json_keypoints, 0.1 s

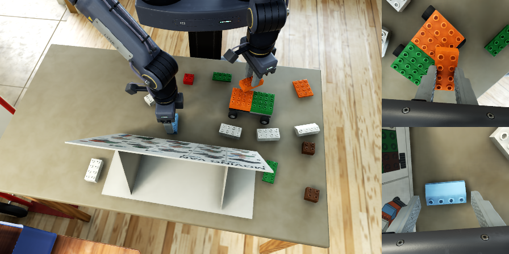R 480 -118 46, 0 0 -100, -100 3 0, 72. L 393 125 113, 0 0 -100, -91 -40 0, 25. Base. Camera 895 -20 773, -47 -5 -88, 0 100 -5
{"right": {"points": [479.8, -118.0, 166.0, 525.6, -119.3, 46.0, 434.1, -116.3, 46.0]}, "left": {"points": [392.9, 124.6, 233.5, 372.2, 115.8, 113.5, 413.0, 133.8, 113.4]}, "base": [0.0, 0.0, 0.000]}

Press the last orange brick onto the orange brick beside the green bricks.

{"right": {"points": [479.8, -117.7, 166.1, 525.5, -119.1, 46.1, 434.0, -116.1, 46.1]}, "left": {"points": [402.4, 120.9, 234.7, 390.7, 109.7, 114.7, 415.5, 132.4, 114.8]}, "base": [0.1, 0.1, 0.000]}
